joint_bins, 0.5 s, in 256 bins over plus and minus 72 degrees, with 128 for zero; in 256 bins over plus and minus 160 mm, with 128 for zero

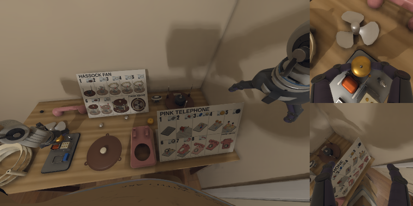R joints 155 18 -114 137 -77 28 -31, 323 -269 1220, 37 -37 -85, -71 -71 0, 126, tips 0 -74 146, 0 74 147. L joints 72 77 -125 98 -25 -38 -116, 299 595 831, 30 38 -87, 79 -62 0, 40, tips 0 28 130, 0 -28 130. Torso joints 595. Base. Camera 92 9 1461, 64 6 -77, 9 -100 0

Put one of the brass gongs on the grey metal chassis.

128 128 128 128 128 128 128 255 128 128 128 128 128 128 124 124 127 123 133 129 128 51 128 128 128 128 128 128 128 128 128 128
